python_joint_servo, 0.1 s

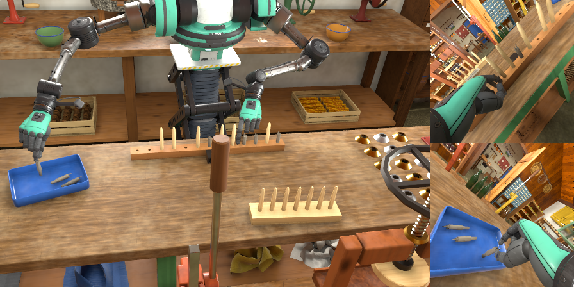R joints 1 78 0 72 67 -21 6, 527 -692 83, 31 -25 -92, 90 -24 37, 7, tips 15 29 125, 16 59 125, 7 45 64, -10 42 57, -22 42 52. L joints 61 41 -79 117 21 -60 57, 479 14 23, 16 -7 -99, -88 44 -17, 0, tips 32 -78 95, 29 -112 120, 5 -40 64, -10 -38 59, -22 -37 55. Torso joints 236. Base. Camera 1654 -501 913, -76 26 -59, 29 96 6
right.servo_j([0.022, 1.361, -0.008, 1.258, 1.169, -0.373, 0.100])
right.gripper.move(0.007)
right.move_thumb(0.015, 0.029, 0.125)
right.move_index(0.016, 0.059, 0.125)
right.move_middle(0.007, 0.045, 0.064)
right.move_ring(-0.010, 0.042, 0.057)
right.move_little(-0.022, 0.042, 0.052)
left.servo_j([1.059, 0.723, -1.377, 2.039, 0.372, -1.042, 0.998])
left.gripper.move(0.000)
left.move_thumb(0.032, -0.078, 0.095)
left.move_index(0.029, -0.112, 0.120)
left.move_middle(0.005, -0.040, 0.064)
left.move_ring(-0.010, -0.038, 0.059)
left.move_little(-0.022, -0.037, 0.055)
torso.move(0.236)
base.move(0.000, 0.000, 0.000)

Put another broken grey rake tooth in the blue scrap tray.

right.servo_j([0.222, 1.371, -0.047, 1.202, 1.484, -0.578, -0.315])
right.gripper.move(0.018)
right.move_thumb(0.015, 0.023, 0.125)
right.move_index(0.015, 0.069, 0.125)
right.move_middle(0.007, 0.043, 0.069)
right.move_ring(-0.010, 0.041, 0.061)
right.move_little(-0.022, 0.040, 0.056)
left.servo_j([1.038, 0.720, -1.391, 2.019, 0.347, -1.023, 1.006])
left.move_thumb(0.032, -0.078, 0.094)
left.move_index(0.029, -0.109, 0.121)
